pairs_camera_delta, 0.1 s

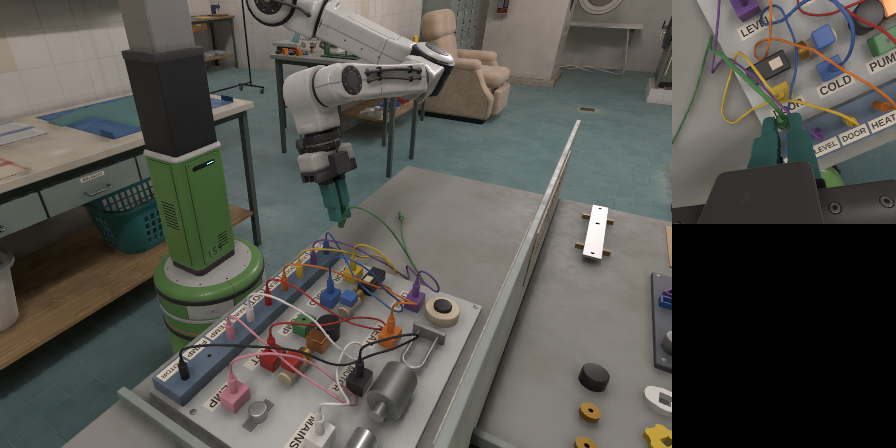R 7 -21 792, 23 93 27, -74 35 -57, 11. Base. Camera 535, -1 -86 -50

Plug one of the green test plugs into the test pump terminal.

position x=-25 y=+26 z=-45 rotation rx=-5.0 ry=+3.3 rz=-2.7 grip=-11 | base forward=+0 left=+0 turn_left=+0.0
